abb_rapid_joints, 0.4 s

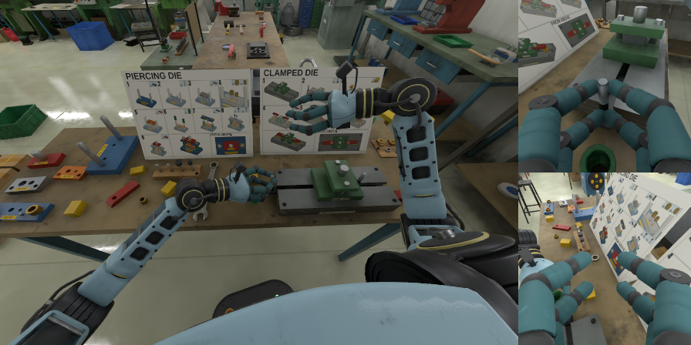R joints 13 42 19 125 -86 79 -115, 464 -218 250, 52 77 -37, 83 -56 0, 26, tips 19 -21 131, 19 21 131, -19 21 131, -19 -21 131. L joints 28 23 -52 112 -110 44 -122, 396 -135 80, 11 -94 -32, -99 -12 0, 6, tips 19 9 131, 19 -13 131, -19 -6 130, -19 6 130. Torso joints 631. Base. Camera 125 -23 504, 59 -17 -79, -28 -96 0
T_ROB_R: MoveAbsJ [12.6,41.6,18.6,125.2,-86.4,79.0,-115.2], vmax, fine, tool0;
T_ROB_R: g_MoveTo 25.8;
T_ROB_R: Set_thumb [18.9,-20.8,130.9];
T_ROB_R: Set_index [18.6,21.2,131.1];
T_ROB_R: Set_middle [-18.6,21.2,130.7];
T_ROB_R: Set_ring [-18.6,-21.2,131.3];
T_ROB_L: MoveAbsJ [27.9,22.6,-52.3,112.0,-110.0,44.0,-122.3], vmax, fine, tool0;
T_ROB_L: g_MoveTo 5.8;
T_ROB_L: Set_thumb [18.5,9.5,130.8];
T_ROB_L: Set_index [18.6,-12.5,130.9];
T_ROB_L: Set_middle [-18.6,-5.6,129.9];
T_ROB_L: Set_ring [-18.6,5.6,130.0];
Set_torso [630.7];
Set_base [0.0,0.0,0.0];

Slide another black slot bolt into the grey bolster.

T_ROB_R: g_MoveTo 26.0;
T_ROB_R: Set_thumb [18.8,-20.6,130.9];
T_ROB_R: Set_index [18.6,21.3,130.9];
T_ROB_R: Set_middle [-18.6,21.2,130.6];
T_ROB_R: Set_ring [-18.6,-21.3,131.0];
T_ROB_L: MoveAbsJ [27.6,21.8,-53.1,111.2,-110.8,43.0,-122.8], vmax, fine, tool0;
T_ROB_L: g_MoveTo 0.1;
T_ROB_L: Set_thumb [18.6,-1.2,126.1];
T_ROB_L: Set_index [18.6,4.0,123.9];
T_ROB_L: Set_middle [-18.6,7.3,123.4];
T_ROB_L: Set_ring [-18.6,-7.3,123.4];
Set_base [-0.1,-0.1,0.0];
